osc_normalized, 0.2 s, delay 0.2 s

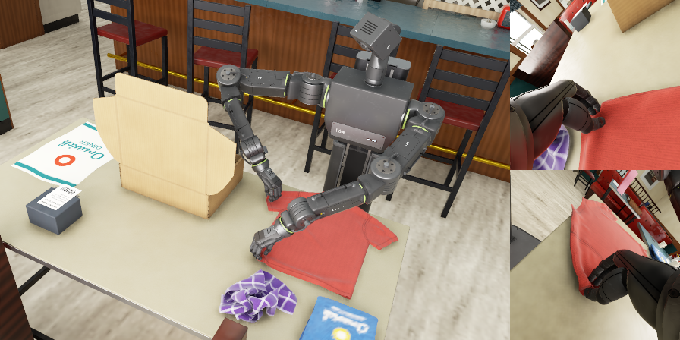R 329 -226 13, 0 0 -100, 18 98 0, 12, tips 12 26 104, 17 51 105, 3 51 105, -10 51 102, -23 52 92. L 611 -144 14, 0 0 -100, -50 86 0, 11, tips 12 -28 104, 17 -51 105, 3 -51 104, -10 -48 103, -23 -51 92. Base. Camera 1571 153 1031, -77 -28 -58, -40 91 9

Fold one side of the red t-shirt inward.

[0.000, 0.013, 0.000, 0.000, 0.000, 0.000, 1.00, -0.001, 0.023, 0.000, 0.000, -0.020, 0.000, 0.000, -0.015, 0.000, 0.000, -0.025, 0.000, -0.001, -0.015, 0.000, -0.006, 0.013, 0.001, 0.000, 0.000, 0.000, 1.00, 0.000, -0.013, 0.001, 0.000, 0.014, 0.001, 0.000, 0.019, -0.004, 0.000, 0.017, -0.003, -0.001, 0.023, 0.000, 0.000, 0.000, 0.000]
